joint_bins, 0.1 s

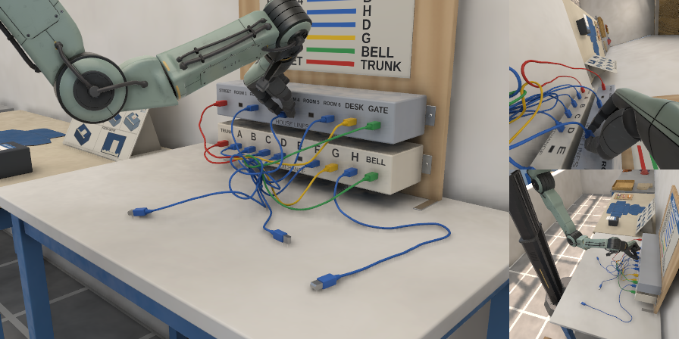R joints 44 25 87 51 -89 -112, 637 -301 178, 59 -21 -78, 41 91 7, 2, tips 18 38 149, 23 65 150, 8 54 77, -13 51 68. Torso joints 757. Base. Camera -422 -690 366, 88 38 -27, 39 -92 -2

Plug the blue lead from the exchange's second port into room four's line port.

128 130 124 129 127 127 0 128 128 128 128 128 128 128 128 127 128 128 127 128 128 128 128
